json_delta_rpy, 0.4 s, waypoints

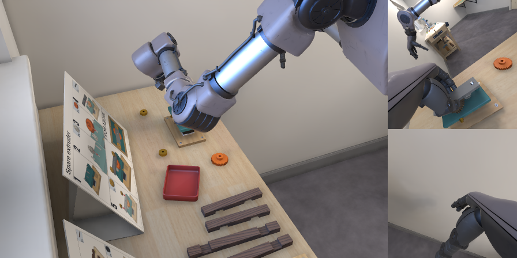R 635 -9 972, 0 0 -100, 100 0 0, 96, tips 15 -12 123, 26 105 124, 5 106 125, -16 106 122, -40 102 103. L 426 388 951, 0 0 -100, -18 98 0, 20, tips 14 -29 124, 22 -64 126, 5 -64 126, -11 -40 60, -27 -38 55. Base. Camera -570 559 1720, 75 -15 -65, -20 -98 0

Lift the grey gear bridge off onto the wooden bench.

{"right": {"position": {"x": 0.2, "y": 0.3, "z": 0.1}}, "left": {"position": {"x": 2.2, "y": 0.7, "z": 26.1}, "rotation": {"roll": 0.1, "pitch": 0.0, "yaw": 3.5}, "grip": 0.06, "thumb": {"thumb_x": 2.3, "thumb_y": -22.0, "thumb_z": -6.9}, "index": {"index_x": -1.0, "index_y": 13.6, "index_z": -4.2}, "middle": {"middle_x": 0.0, "middle_y": 12.6, "middle_z": -4.8}, "ring": {"ring_x": 0.0, "ring_y": -1.0, "ring_z": -3.0}, "little": {"little_x": 0.0, "little_y": -1.0, "little_z": -2.0}}, "base": {"forward": 0.0, "left": 0.1, "turn_left": 0.0}}
